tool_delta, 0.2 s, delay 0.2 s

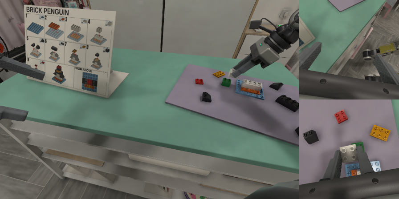R 325 270 462, -46 86 21, 40 0 91, 30. L -241 175 219, 75 62 24, 25 7 -97, 110. Base. Camera 356, 0 67 75, 100 0 0

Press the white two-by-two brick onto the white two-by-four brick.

R435518470497498505470 L500500500 B500500500
